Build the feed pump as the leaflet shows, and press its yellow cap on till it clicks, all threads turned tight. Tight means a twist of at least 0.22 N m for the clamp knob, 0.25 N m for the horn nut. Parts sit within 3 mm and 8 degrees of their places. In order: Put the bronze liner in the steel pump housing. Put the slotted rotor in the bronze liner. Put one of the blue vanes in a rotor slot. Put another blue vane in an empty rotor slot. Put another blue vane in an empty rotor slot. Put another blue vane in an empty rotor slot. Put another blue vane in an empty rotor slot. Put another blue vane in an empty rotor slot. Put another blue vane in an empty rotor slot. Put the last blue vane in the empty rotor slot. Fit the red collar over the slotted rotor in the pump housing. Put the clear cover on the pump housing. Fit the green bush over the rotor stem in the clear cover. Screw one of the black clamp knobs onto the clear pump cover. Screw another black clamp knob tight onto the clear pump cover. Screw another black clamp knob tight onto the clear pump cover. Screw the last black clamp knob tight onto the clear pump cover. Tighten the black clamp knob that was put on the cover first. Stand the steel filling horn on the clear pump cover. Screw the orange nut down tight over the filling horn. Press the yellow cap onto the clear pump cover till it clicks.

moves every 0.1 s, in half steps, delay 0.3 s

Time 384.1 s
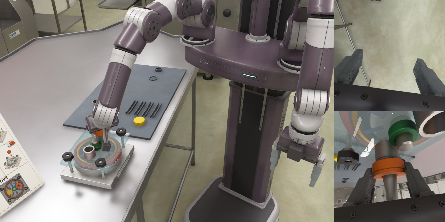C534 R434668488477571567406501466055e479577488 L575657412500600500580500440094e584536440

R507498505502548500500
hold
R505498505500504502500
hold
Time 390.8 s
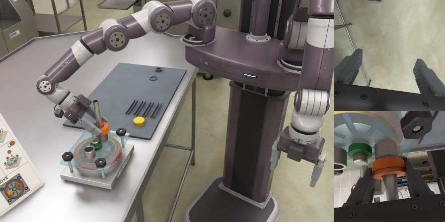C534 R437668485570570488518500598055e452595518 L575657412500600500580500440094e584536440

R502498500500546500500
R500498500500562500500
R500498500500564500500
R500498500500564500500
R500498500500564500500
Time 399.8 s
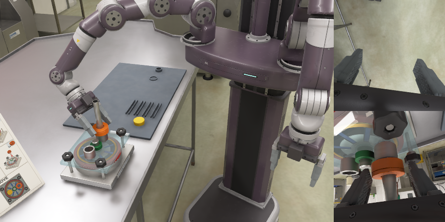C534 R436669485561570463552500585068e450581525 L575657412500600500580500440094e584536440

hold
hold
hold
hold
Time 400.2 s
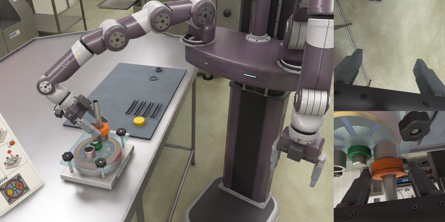C534 R437669486570571488518499598068e451595518 L575657412500600500580500440094e584536440

R502498498500500500460
R502498500500500500460
R503498504500500500490
R503498504500500500490
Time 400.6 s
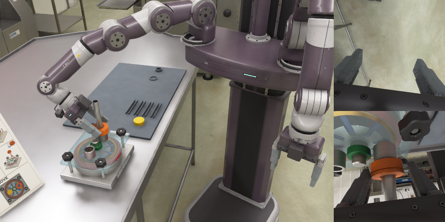C534 R437669486570570488518500598063e452596518 L575657412500600500580500440094e584536440

R503498504500502500490
R504498502500522500500
R502498500500548500500
R502498500500562500500
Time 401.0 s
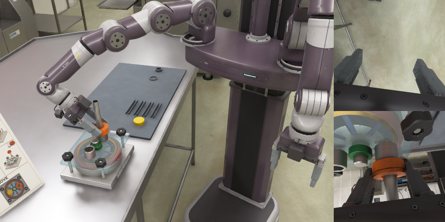C534 R437669485570570487518500598055e452596518 L575657412500600500580500440094e584536440

R500498500500564500500
R500498500500564500500
R500498500500564500500
R500498500500564500500
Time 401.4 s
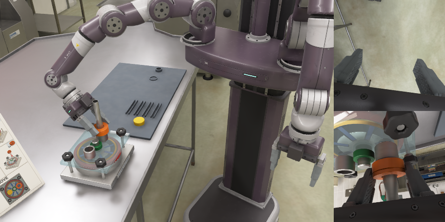C534 R436669485561571463552500586055e450585523 L575657412500600500580500440094e584536440

R498498500500564500500
R498498500500564500500
R498496500500564500500
R498496500500564500500
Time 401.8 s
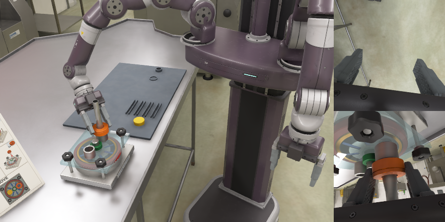C534 R436669484536571439586500551055e452573530 L575657412500600500580500440094e584536440

R498496500500564500500
R498496500500564500500
R498496502500564500500
R500496502500564500500
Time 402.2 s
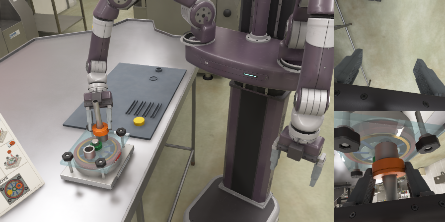C534 R435669484503570429600500503055e457565532 L575657412500600500580500440094e584536440

R500496502500564498500
R500496502500562498500
R500496502500564498500
R500496502500564498500
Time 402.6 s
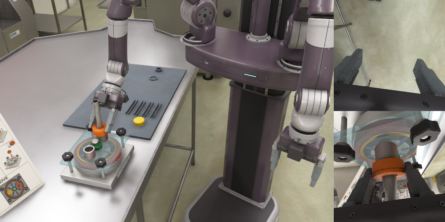C534 R434669484468570437589500455055e466561528 L575657412500600500580500440094e584536440

R502496502500564498500
R502496502500564498500
R501496504500562498500
R501496504498562500500
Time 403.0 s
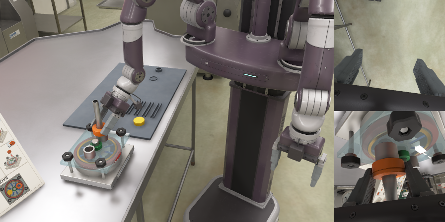C534 R433669485442570460557500418055e476561518 L576657412500600500580500440094e584536440

R503496504498564500500
R503496504498564500500
R503496504498564502500
R503496504498564502500
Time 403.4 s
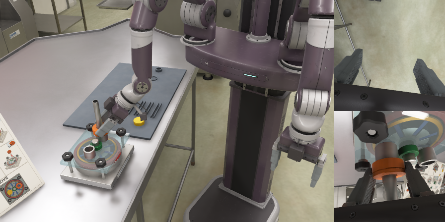C534 R432669486430571492512501401055e484561505 L576657412500600500580500440094e584536440

R506496503500564502500
R506496503500564502500
R506496503499562504500
R506498503499562504500
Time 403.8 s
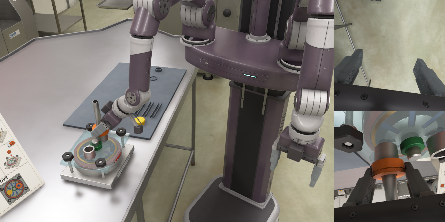C534 R433669487435571527463501407055e486563494 L575657412500600500580500440094e584536440

R508498503500564502500
R508498503500564502500
R508498501500564502500
R508498501500564502500
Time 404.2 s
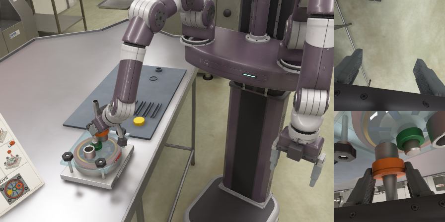C534 R433669488456571555423501436055e483570489 L575657412500600500580500440094e584536440

R508498501500562502500
R508498501500564502500
R508498499500562502500
R508498499500542502500
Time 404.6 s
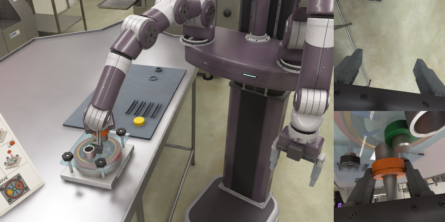C534 R434669488487570570402501480055e476582488 L575657412500600500580500440094e584536440

hold
hold
hold
hold
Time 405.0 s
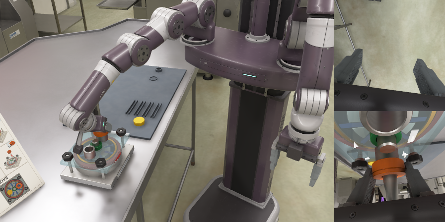C534 R435669488513570570401501517055e470597492 L575657412500600500580500440094e585536440

R504498502500500500500
hold
hold
hold
hold
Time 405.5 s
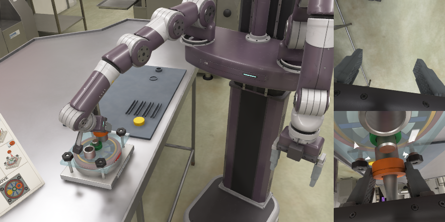C534 R435669488513570570401501517055e470598492 L575657412500600500580500440094e584536440

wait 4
R502498502500500500513
hold
hold
hold
R499498504500484502500
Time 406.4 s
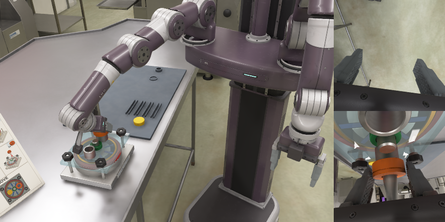C534 R435669488513570570402501517068e470598492 L575657412500600500580500440094e584536440

R500498502500454502500
R500496500500430502500
R498496498500420500500
R498496498500418500500
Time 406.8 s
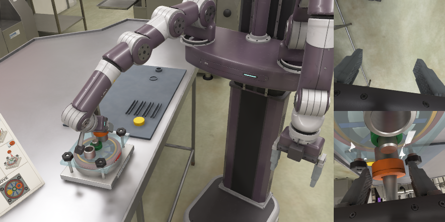C534 R434670488506570571400501508068e470596491 L575657412500600500580500440094e584536440

R496496499498418500500
R494496499498420500500
R496498498500422500500
R497498496500420500500
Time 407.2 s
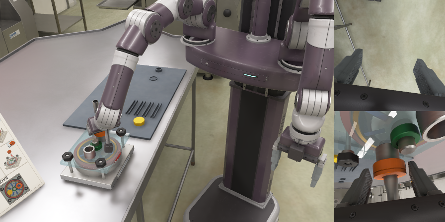C534 R434669488465570562413500450068e479578488 L576657412500600501580500440094e584536440

R497498496500420500500
R498498498500420500500
R499498496500420500500
R499498496500420500500
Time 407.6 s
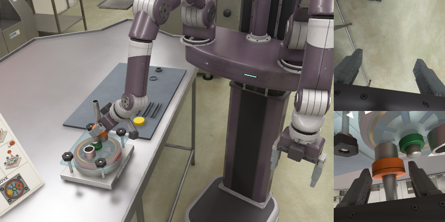C534 R433669487436570531458501409068e486566491 L576657412500600501580500440094e584536440

R499498496498420500500
R499498494498418500500
R499498494498418502500
R501496494498418502500
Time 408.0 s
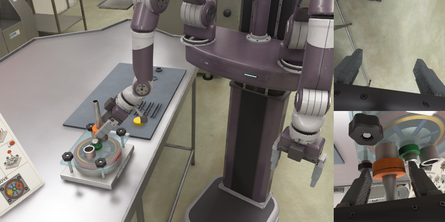C534 R433669486431571489516501401068e485561502 L576657412500600501580500440094e584536440

R501496494498418502500
R501496496498418502500
R500496498498418502500
R500496498498418502500
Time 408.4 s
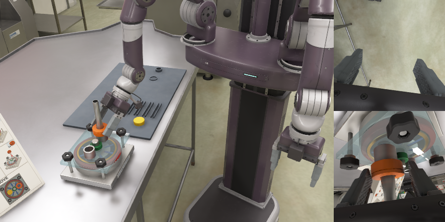C534 R434670484450571451570500429068e476561518 L576657412500600501580500440094e584536440

R500496500500418500500
R500496500500418500500
R502496500498418502500
R503498504498436500500
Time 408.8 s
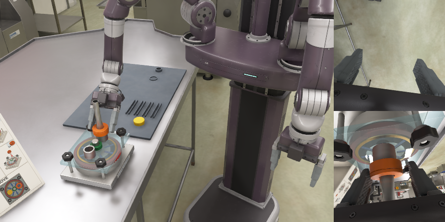C534 R435669484487571431598500482068e464562530 L575657412500600500580500440094e584536440

R503500504500466500500
R502498502
hold
hold
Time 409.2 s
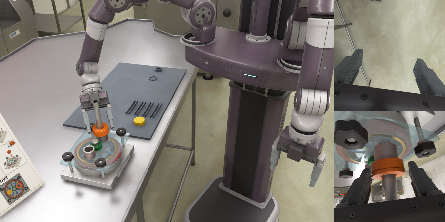C534 R435669484524570433595499533068e455568532 L575657412500600500580500440094e584536440

hold
hold
R502498500500500500460
R502498500500500500460
R502498500500500500460
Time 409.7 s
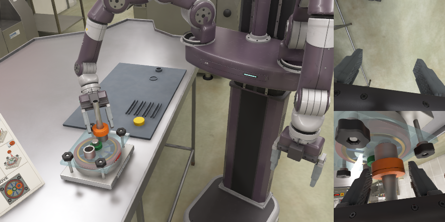C534 R436669484525571433594500534068e454568532 L575657412500600500580500440094e584536440

R504498502500500500490
R502498500500512500490
R500498500500538500490
R498498500500558500500
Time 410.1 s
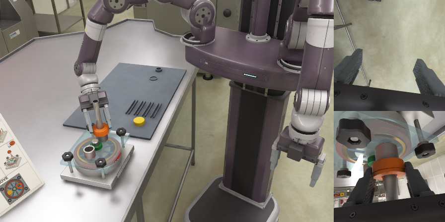C534 R435669484524571434594500534055e454568532 L575657412500600500580500440094e584536440

R498498500500564500500
R498498500500564500500
R498498500500564500500
R498498500502564500500
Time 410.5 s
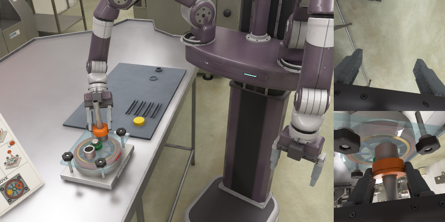C534 R435669484502570429600500503055e457565532 L576657412500600500580500440094e584536440

R498498502502564498500
R498498502500562498500
R498498502500564498500
R500498502500564498500
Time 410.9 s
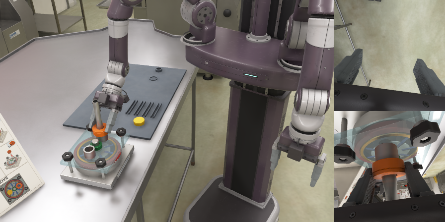C534 R434669484467570437589500454055e466562528 L576657412500600500580500440094e584536440

R500498502500564498500
R500498502500564498500
R499498504498564500500
R499498504498562500500
